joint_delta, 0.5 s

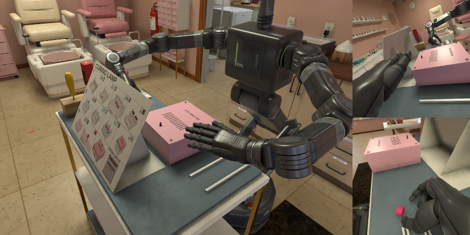R joints 81 53 -84 58 139 -84 -43, 494 -299 58, -52 38 -77, 58 81 0, 23, tips 15 20 124, 15 73 126, 6 43 74, -10 40 66, -22 39 59. L joints 79 47 -60 49 134 -88 -63, 566 293 148, -14 -50 -85, -38 82 -42, 30, tips 55 -104 74, 27 -144 97, 4 -154 102, -18 -145 98, -40 -122 85. Torso joints 243. Base. Camera 975 626 577, -52 -67 -53, -80 60 2

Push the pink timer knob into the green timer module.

R493496493504502498486500t500500500i500500500m500500500r500500500l500500500 L500499500499500500499500t500500500i500501500m500500500r500500500l500500500 B500500500
